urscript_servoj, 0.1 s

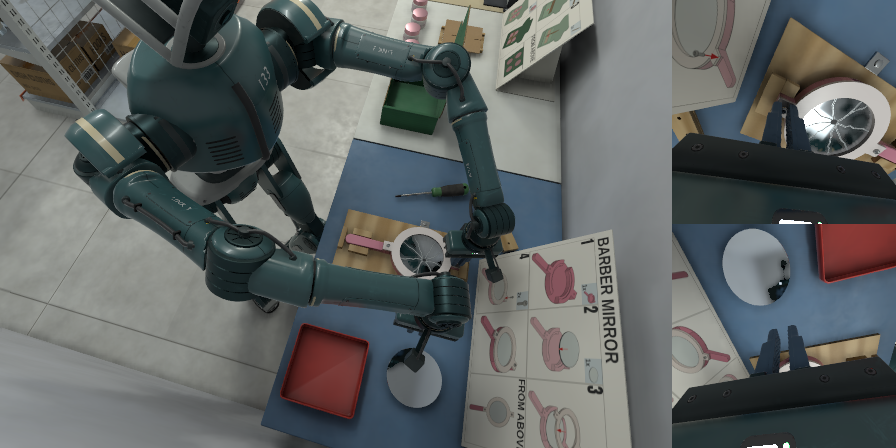R joints 101 -2 -123 43 -57 77 101, 599 -36 136, 0 0 -100, -90 -45 0, 12. L joints 97 21 -125 62 -67 65 164, 583 187 48, -1 -1 -100, -76 -66 1, 8. Torso joints 399. Base. Camera 565 -246 856, -30 34 -89, 75 66 1
servoj([1.7643, -0.0340, -2.1552, 0.7498, -0.9940, 1.3401, 1.7650]) # right
rq_move(227) # right
servoj([1.6859, 0.3685, -2.1855, 1.0784, -1.1631, 1.1316, 2.8669]) # left
rq_move(237) # left
set_torso([0.399])
set_base([0.000, 0.000, 0.0000])

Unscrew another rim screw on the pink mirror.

servoj([1.6808, 0.3710, -2.1741, 1.0771, -1.1732, 1.1382, 2.7643]) # left
rq_move(202) # left
